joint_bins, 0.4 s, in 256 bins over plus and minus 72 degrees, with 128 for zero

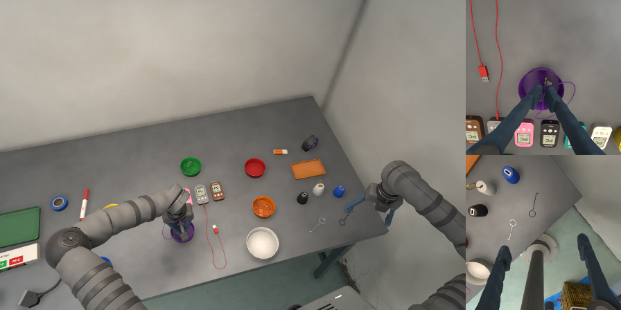R joints 68 71 -56 116 138 -132 -64, 435 -385 193, 0 0 -100, -42 -91 0, 124. L joints 105 46 -126 107 -108 74 -140, 497 258 47, 0 0 -100, -8 100 0, 4. Camera 19 162 1227, 56 -9 -83, -10 -99 4

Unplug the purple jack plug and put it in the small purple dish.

128 128 128 128 128 128 128 255 127 128 128 128 127 127 127 0
